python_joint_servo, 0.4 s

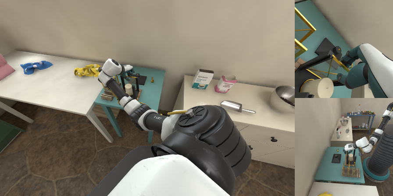R joints 36 7 71 -38 -89 46, 554 -410 140, -15 -24 -96, 52 -84 13, 15, tips 15 32 124, 23 61 125, 6 62 125, -10 41 63, -21 39 56. Torso joints 398. Base. Head -47 51. Camera 50 -59 674, 42 -45 -79, -73 -69 1
arm.servo_j([0.637, 0.118, 1.231, -0.665, -1.548, 0.795])
arm.gripper.move(0.015)
arm.move_thumb(0.015, 0.032, 0.124)
arm.move_index(0.023, 0.061, 0.125)
arm.move_middle(0.006, 0.062, 0.125)
arm.move_ring(-0.010, 0.041, 0.063)
arm.move_little(-0.021, 0.039, 0.056)
torso.move(0.398)
base.move(0.000, 0.000, 0.000)
head.move(-0.812, 0.895)

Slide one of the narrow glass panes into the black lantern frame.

arm.servo_j([0.747, 0.077, 1.247, -0.691, -1.644, 0.744])
arm.gripper.move(0.021)
arm.move_thumb(0.015, 0.029, 0.124)
arm.move_index(0.023, 0.065, 0.125)
arm.move_middle(0.006, 0.066, 0.125)
arm.move_ring(-0.010, 0.040, 0.066)
arm.move_little(-0.021, 0.039, 0.060)
